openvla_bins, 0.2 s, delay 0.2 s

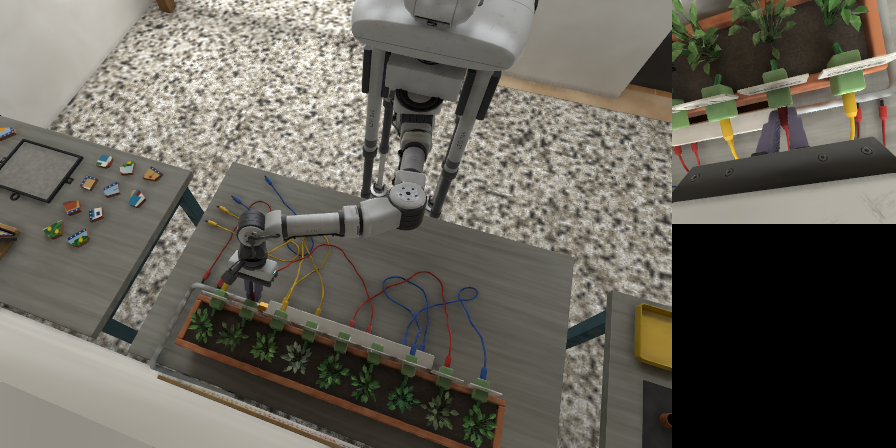R -213 184 1074, -11 78 62, -94 -27 18, 12. Base. Camera 1169, -3 -46 -89

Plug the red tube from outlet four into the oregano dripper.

128 128 128 128 128 127 61 128 128 128
